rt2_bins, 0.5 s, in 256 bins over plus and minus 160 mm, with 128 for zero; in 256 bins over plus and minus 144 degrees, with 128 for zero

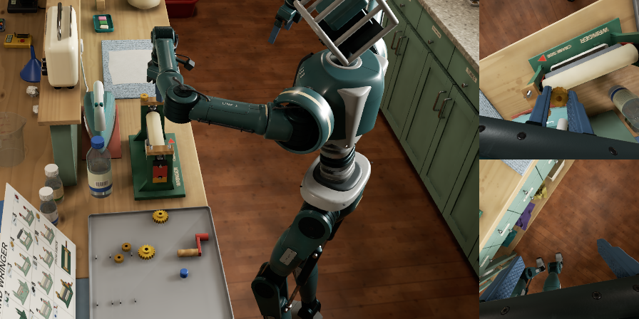R 357 -288 1193, 26 1 -96, 0 -100 -1, 110. L 531 158 1107, 0 0 -100, -7 100 0, 24. Base. Camera -415 1521 2286, 33 -68 -65, -86 -50 9

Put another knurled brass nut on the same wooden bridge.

0 128 128 128 128 128 128 0 153 95 116 128 128 141 223 128 128 128
